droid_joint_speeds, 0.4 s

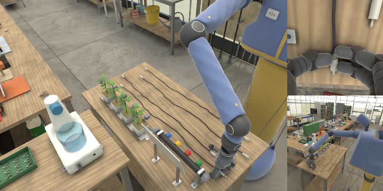R joints 86 -6 -119 73 -62 4 -11, 744 219 851, 0 0 -100, -100 -4 0, 4, tips 0 -16 157, 15 8 159, -15 13 159. Torso joints 863. Base. Camera 1276 453 1849, -38 -63 -67, -81 58 -8

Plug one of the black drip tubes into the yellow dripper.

[0.05, 0.02, 0.03, 0.05, -0.04, 0.01, 0.03, 1.00, 0.000, -0.001, 0.003, 0.000, 0.001, 0.003, 0.000, 0.000, 0.000, 0.001, 0.000, 0.000, 0.000]
